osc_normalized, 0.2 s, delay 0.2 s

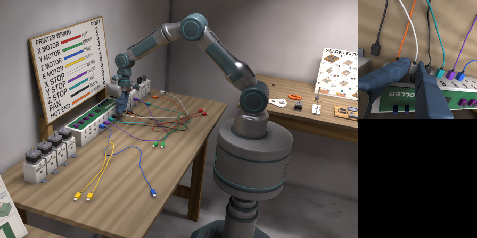R 659 84 894, 1 20 -98, -1 98 20, 19. Base. Camera -140 1629 1701, 27 -86 -43, -94 -34 7

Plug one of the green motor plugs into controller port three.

[-0.160, 0.062, 0.043, 0.001, -0.006, 0.183, 0.46, 0.000, 0.000, 0.000]
